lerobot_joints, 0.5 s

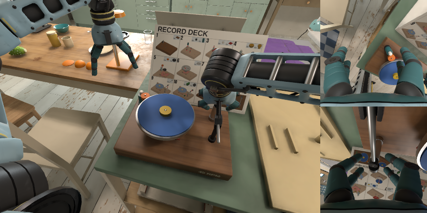R joints 117 4 -113 89 -96 70 160, 542 36 128, 54 -6 -84, -21 95 -21, 49, tips 19 -33 131, 19 32 131, -19 32 131, -19 -32 131. L joints 128 65 -111 90 -75 104 -21, 469 381 211, 0 0 -100, 71 -71 0, 112, tips 19 66 131, 19 -66 131, -19 -66 131, -19 66 131. Torso joints 649. Base. Camera 126 39 490, 62 31 -72, 45 -89 0
{"right_j1.pos": 117.4, "right_j2.pos": 4.0, "right_j3.pos": -112.7, "right_j4.pos": 89.1, "right_j5.pos": -95.7, "right_j6.pos": 70.4, "right_j7.pos": 160.5, "right_grip.pos": 44, "right_thumb_x.pos": 18.7, "right_thumb_y.pos": -32.6, "right_thumb_z.pos": 131.2, "right_index_x.pos": 18.6, "right_index_y.pos": 32.4, "right_index_z.pos": 130.8, "right_middle_x.pos": -18.6, "right_middle_y.pos": 32.2, "right_middle_z.pos": 131.1, "right_ring_x.pos": -18.6, "right_ring_y.pos": -32.3, "right_ring_z.pos": 131.1, "left_j1.pos": 127.8, "left_j2.pos": 64.9, "left_j3.pos": -111.1, "left_j4.pos": 90.1, "left_j5.pos": -74.7, "left_j6.pos": 103.6, "left_j7.pos": -21.2, "left_grip.pos": 100, "left_thumb_x.pos": 18.6, "left_thumb_y.pos": 65.9, "left_thumb_z.pos": 130.8, "left_index_x.pos": 18.6, "left_index_y.pos": -66.2, "left_index_z.pos": 131.0, "left_middle_x.pos": -18.6, "left_middle_y.pos": -65.7, "left_middle_z.pos": 131.1, "left_ring_x.pos": -18.6, "left_ring_y.pos": 65.9, "left_ring_z.pos": 131.0, "t1.pos": 648.9, "forward.pos": 0.0, "left.pos": 0.0, "turn_left.pos": 0.0}

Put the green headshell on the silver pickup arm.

{"right_j1.pos": 120.6, "right_j2.pos": 5.7, "right_j3.pos": -108.1, "right_j4.pos": 85.1, "right_j5.pos": -87.7, "right_j6.pos": 78.0, "right_j7.pos": 155.6, "right_grip.pos": 43, "right_thumb_x.pos": 18.7, "right_thumb_y.pos": -32.3, "right_thumb_z.pos": 131.1, "right_index_x.pos": 18.6, "right_index_y.pos": 31.6, "right_index_z.pos": 130.8, "right_middle_x.pos": -18.6, "right_middle_y.pos": 31.6, "right_middle_z.pos": 131.1, "right_ring_x.pos": -18.6, "right_ring_y.pos": -32.6, "right_ring_z.pos": 131.3, "left_j1.pos": 127.8, "left_j2.pos": 64.9, "left_j3.pos": -111.1, "left_j4.pos": 90.0, "left_j5.pos": -74.7, "left_j6.pos": 103.6, "left_j7.pos": -21.2, "left_grip.pos": 100, "left_thumb_x.pos": 18.6, "left_thumb_y.pos": 65.8, "left_thumb_z.pos": 130.8, "left_index_x.pos": 18.6, "left_index_y.pos": -66.5, "left_index_z.pos": 131.0, "left_middle_x.pos": -18.6, "left_middle_y.pos": -65.3, "left_middle_z.pos": 131.1, "left_ring_x.pos": -18.6, "left_ring_y.pos": 65.9, "left_ring_z.pos": 131.0, "t1.pos": 648.9, "forward.pos": 0.0, "left.pos": -0.1, "turn_left.pos": 0.0}
